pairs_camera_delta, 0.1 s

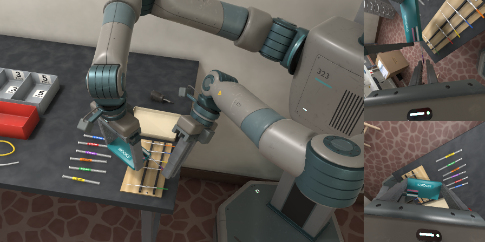R -156 86 949, 2 66 75, -73 -51 46, 109. L -32 133 920, -47 83 31, 51 -2 86, 13. Camera 844, 7 -73 -68

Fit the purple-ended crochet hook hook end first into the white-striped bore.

R: position x=+0 y=+0 z=+0 grip=-10 | L: position x=+0 y=+0 z=+0 rotation rx=+0.0 ry=-0.2 rz=-0.3
